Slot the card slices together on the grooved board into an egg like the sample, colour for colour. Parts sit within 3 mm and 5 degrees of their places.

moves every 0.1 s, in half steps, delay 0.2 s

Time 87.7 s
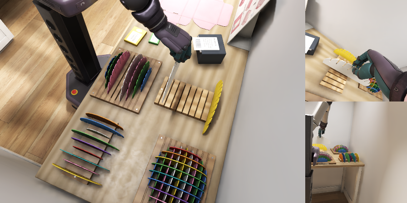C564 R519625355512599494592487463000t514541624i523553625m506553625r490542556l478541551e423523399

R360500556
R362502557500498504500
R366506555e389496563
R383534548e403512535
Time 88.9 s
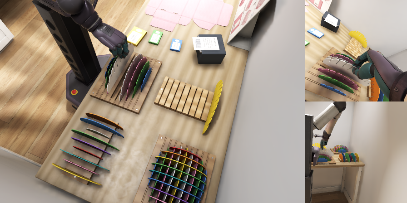C564 R473651373509599495593489464000t514541624i523553625m506553625r490542556l478541551e386536391

hold
hold
hold
hold
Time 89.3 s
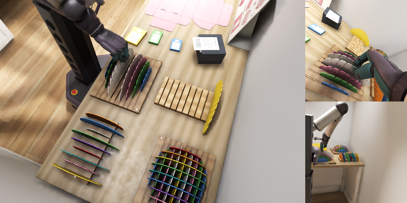C564 R473654373508599494593490464000t514541624i523553625m506553625r490542556l478541551e386537389

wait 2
R499502503
R501506502502500499500
R503510501
R502512499
R501512502
R501514502
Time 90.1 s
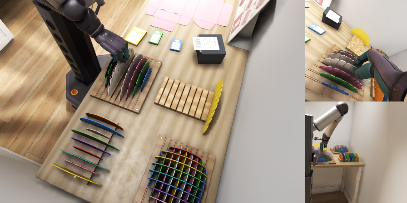C564 R474655373509599495593490464000t514541624i523553625m506553625r490542556l478541551e386539388

R499514503497500499500
R501512506
R503508510
R504506511502500499500
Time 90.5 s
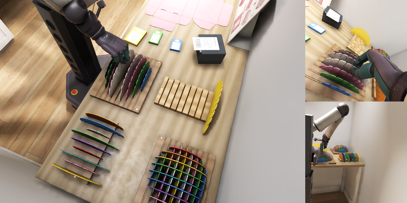C564 R474657373509599494593490464000t514541624i523553625m506553625r490542556l478541551e386541385

R502508508
R499512503504500500500
R498514496505500497500
R497514495505500497500
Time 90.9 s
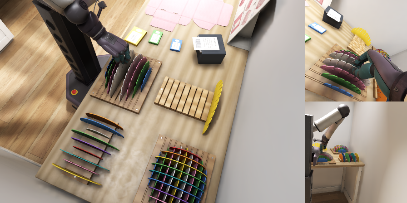C564 R474659375509599495593489464000t514541624i523553625m506553625r490542556l478541551e386543384

R497514495505500497500t501514495i498492497m500493497r500501500
R497510495
hold
hold
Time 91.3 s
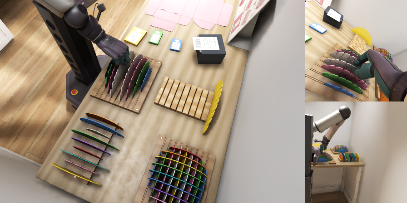C564 R474661374511599498593489464000t514541624i523553625m506553625r490543556l478541551e384546382

Rt501513495i499493497m500494497
Rt500506498i499497499m500497499
Rt500499500i500501500m499500500
Rt500498500i500502500m500502500
Rt500496500i500504500m500504500
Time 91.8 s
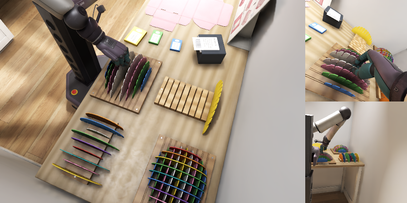C564 R474661374511599498593489464000t514540624i523553625m506553625r490543556l478541551e384547382

hold
R499498503m500503500
hold
hold
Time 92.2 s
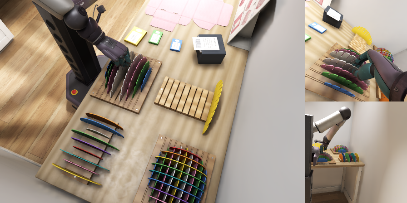C564 R474661374511599498593489464006t514537624i523557625m506557625r490543556l478541551e384547382

R500464500
R504430498t500498500
R519398492t500499500i500501500m500501500r500499502l500499501
R541392487r500497504l500499503
R578414471r500498507l501497504
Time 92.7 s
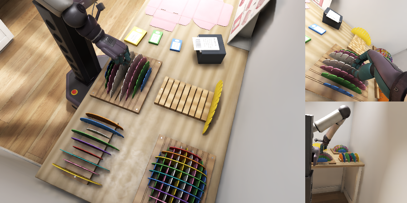C564 R474655373511599498593489464007t514535624i523557625m506558625r490543556l478541551e385538389

R608448459r500500504l501499506
R630476450499500498500t501500501i501501500r500500503l500500504
R637490446r500500502l500500503
R639496445r500500502
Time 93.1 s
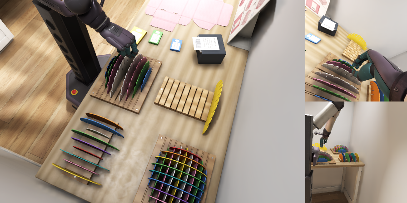C564 R486642368510599498593490464008t514535624i523558625m506558625r490541562l479539556e400529393

R637498446r500500502l501500502
R638498448496500497500r500500502
R638498448
R638500448496502497500
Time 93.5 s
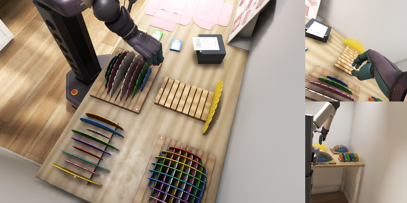C564 R509642359511599499593489464009t515535625i524559625m506559625r490541564l479539559e422531388

R638502448
R638506448
R638508448496500497500
R635514447
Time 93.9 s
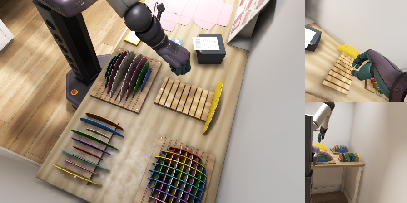C564 R532642350512599497592488463009t515535625i524559625m506559625r490541566l479539559e443536387

R633524448
R624540451e616592503
R607558458
R572568472
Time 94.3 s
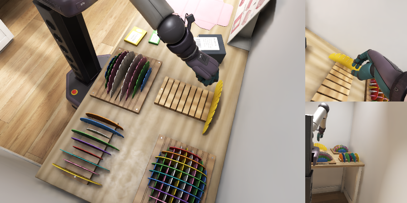C564 R555645341513599497592487463009t515535625i524559625m506559625r490541566l479539559e462548387

R538570486
R507558496499502498500
R494542501
R492524502
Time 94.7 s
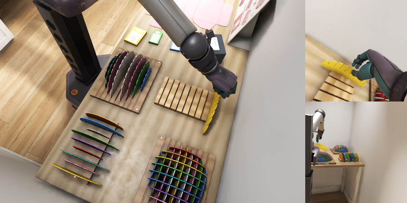C564 R567656337512599496592487464009t515535625i524559625m506559625r490541566l479539559e472561386

hold
hold
hold
hold
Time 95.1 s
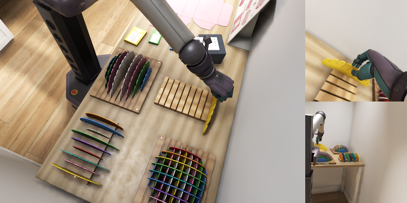C564 R566660337513599496592487463009t515535625i524559625m506559625r490541566l479539559e471562385

hold
hold
hold
Rt500506500i500495500m500495500
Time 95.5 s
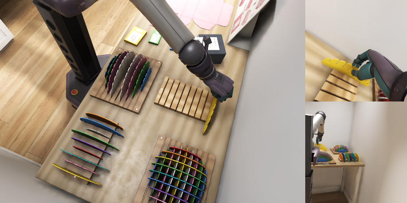C564 R566660337513599496592486463009t515535625i524559625m506559625r490541566l479539559e471562385

hold
Rt500506500i500495500m500495500
Ri499496500
Rt501508497i499497499m500497498
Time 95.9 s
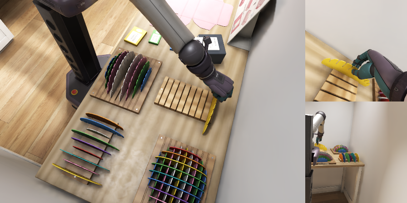C564 R566660337513599496592486463001t515539625i524555626m507555626r490541566l479539559e471562385

Rt501514495i498495498m499495497r500500497l500500497
Rt502518493i498493497m499493496
Rt502516493r500500497l501500497
Rt502516494i499492497m499492496r500500497l501501498
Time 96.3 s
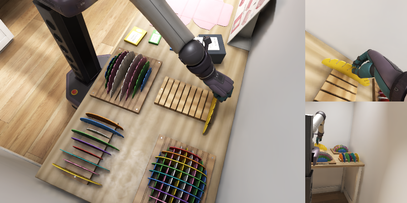C564 R566660337513599496592486463000t515541625i523554626m506554625r490541564l479539558e471562385

Rl501501498
Rr500500497l500500498
Rm500492496r500501497l500500498
hold
R496478500r500501497l500501498
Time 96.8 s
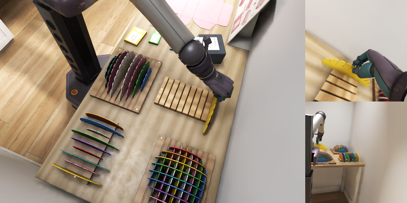C564 R566660337513599496592486463000t515542624i524554626m505554625r490541560l479540555e471562385

R496448500
R490410503
R485382506r500501499l500501498
R474368510
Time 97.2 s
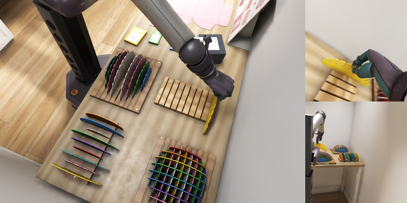C564 R566656337513599496592486463000t515542624i524554626m506554625r490542557l478541552e470558387

R462362514
R447368520
R431376524499500503500
R415390533
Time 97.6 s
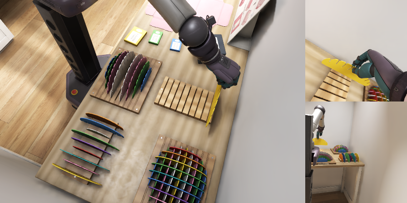C564 R562635338513599496592486463000t515542624i524554626m506554625r490542556l478542551e464543393

R402404538
R390422544
R380440547501498502500
R373458551
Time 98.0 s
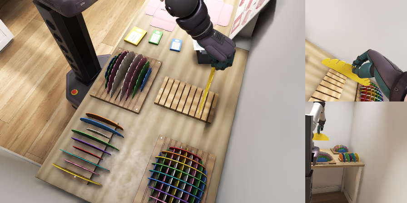C564 R549617343512599495592487463000t515542624i524554626m506554625r490542556l478542551e450528402

R369472553499498503500
R366484555
R366492555
R364498556e420464575
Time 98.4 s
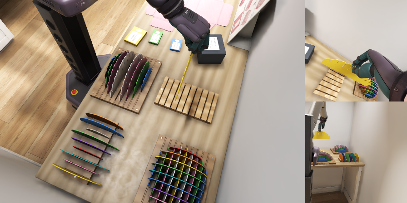C564 R528610351512599495592487464000t515542624i524554626m506554625r490542556l478542551e433518411

R366500555502500504500
R366500555
R366500555
R367506552499498503500
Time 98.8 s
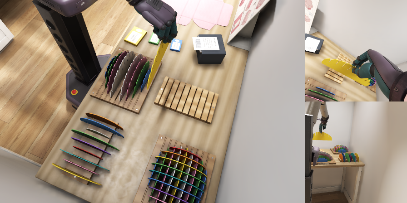C564 R506609360511599495592488463000t515542624i524554626m506554625r490542556l478542551e421512424

R373514551
R398544542
R431582528i497492496r499501499
R465616515501500502500
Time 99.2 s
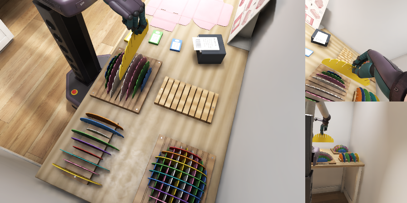C564 R485611369510599494593489464000t515542624i524554626m506554625r490542556l478542551e418510440

R482636505
R492638502
R493634504e493548342
R494624506e518552362
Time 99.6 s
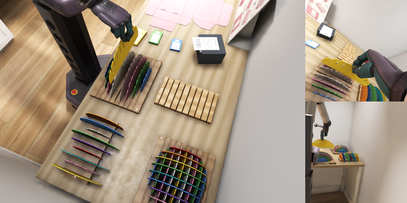C564 R479629371510599495593489464000t515542624i523554625m506554625r489543556l478542550e415513422

R496608505499500503500e546548393
R496582502e556538426
R498548501
hold
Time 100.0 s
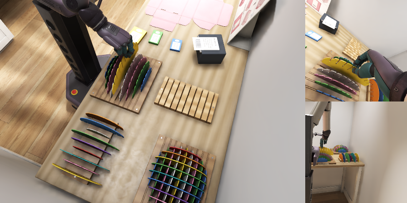C564 R478649372509599496593490464000t515542624i523554625m506554625r489543556l478542550e420521402

hold
hold
hold
R498498501
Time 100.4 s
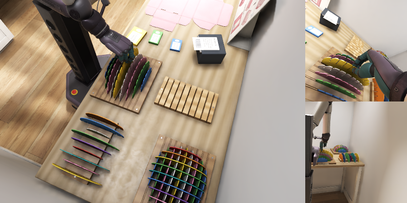C564 R478653372509599495593490464000t515542624i523554625m506554625r489543556l478542550e423522400

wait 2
R498500501498500501500
R501504502496500500500t501515494i499492497
R501508502494500501500e531502503
R501512502494500501500e538502502
R499512503e539504501
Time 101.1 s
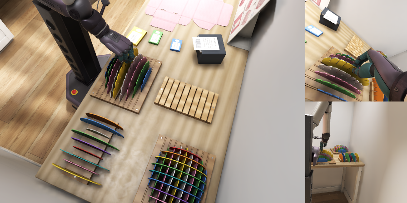C564 R478653372508599493593490464000t515542624i523554625m506554625r489543556l478542550e424522400

R499514503e538506498
R499514503e536506499
R501512506e532506501
R503506510e528502505
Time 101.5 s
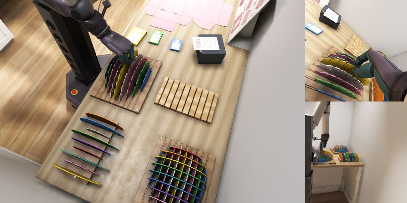C564 R478656372508599491593490464000t515542624i524554625m506554625r489543556l478542550e431523400

R500504509e522502502
R498506505502500499500e516506496
R496510497505500497500e512510489
R494512494508500498500e509512488
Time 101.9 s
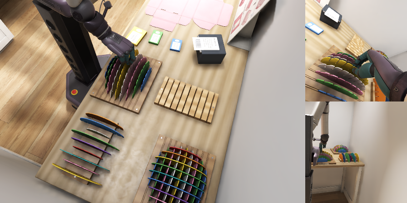C564 R479657373508599491593489464000t515542624i524553625m506554625r489543556l478542550e435523401

R494512494
R498500501500500500500e500500500
Re498498501
hold
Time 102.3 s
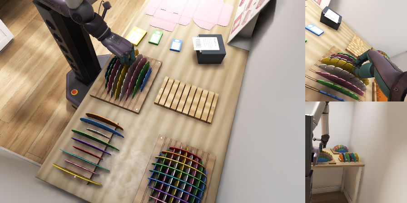C564 R479657373509599494593489464000t515542624i524554625m506554625r489543556l478542550e435524400

hold
hold
hold
hold
hold
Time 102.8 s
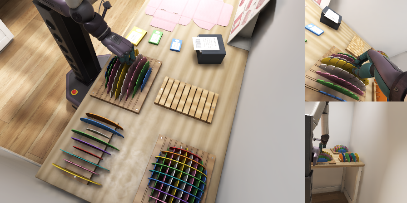C564 R479657373509599493593489464000t515542624i524554625m506554625r489543556l478542550e435524401

hold
R498492501
R498484501
R500484500e501488518
R498488501
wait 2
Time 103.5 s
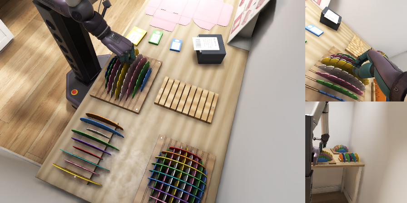C564 R479655373509599493593489464000t515542624i524554625m506554625r489543556l478542550e435522403

hold
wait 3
R499498498498502501500
R497496495496504502500
R497496495495504503500e515496515
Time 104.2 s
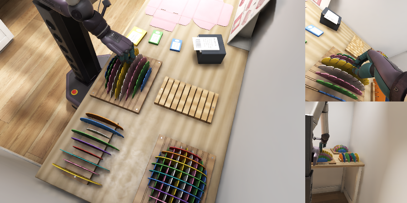C564 R479655373509599493593489464000t515542624i524554625m506554625r489543556l478542550e435522403

R496500497e523498513
R497506499496502502500e526504506
R498510501e527508499
R498514501e525510496
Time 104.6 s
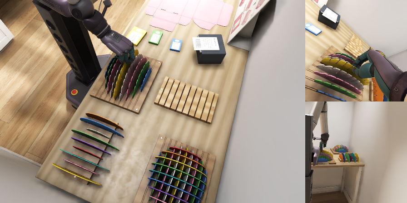C564 R479655372508599491592489463000t515542624i524554625m506554625r489543556l478542550e438522405

R500512504e523508496
R502508508e523506501
R501506511e520504503
R499508507502500499500e518506499
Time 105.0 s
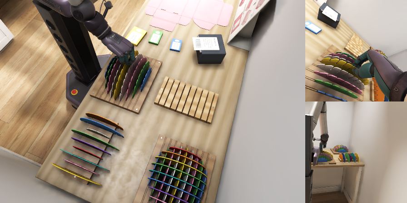C564 R479657372507599490592490462000t515542624i524554625m506554625r489543556l478542550e442523405

R497510499505500497500e514510492
R494508494e512510489
R495506491506500499500e510508490
R495504496e508506493
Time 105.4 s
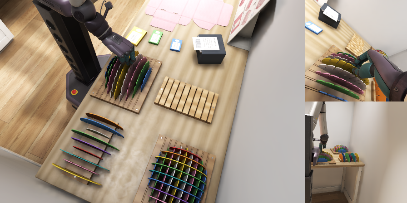C564 R479658372508599492592489462000t515542624i524554625m506554625r489543556l478542550e444524404

hold
hold
R497500499
hold
Rt501512496i498493498m499493497
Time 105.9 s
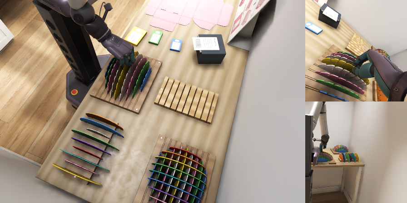C564 R479659372508599494592490462000t515541624i524554625m506554625r489543556l478542550e445525403

Rt500505498i499497499m500497499
Rt500499500i500501500m500501500
Rt500497500i500503500m500503500
Ri500504500m500504500
hold
R498498501t500499500i501500500
R498494501i500499500
